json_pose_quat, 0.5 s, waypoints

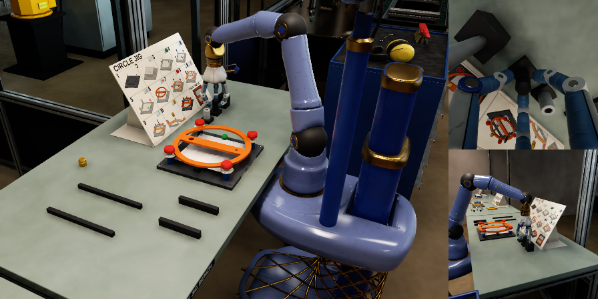R 477 -177 51, 0 0 -100, -37 93 0, 32, tips 0 -24 147, 21 12 146, -20 12 147. Base. Camera -186 1125 747, 37 -77 -53, -90 -43 0
{"arm": {"position": [0.477, -0.177, 0.051], "rotation": [0.000, 0.191, -0.982, -0.002], "gripper": 0.032, "thumb": [0.000, -0.024, 0.147], "index": [0.021, 0.012, 0.146], "middle": [-0.020, 0.012, 0.147]}, "base": [0.000, 0.000, 0.000]}

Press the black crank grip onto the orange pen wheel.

{"arm": {"position": [0.477, -0.177, 0.052], "gripper": 0.004, "thumb": [0.000, -0.013, 0.147], "index": [0.013, 0.008, 0.146], "middle": [-0.011, 0.006, 0.147]}}
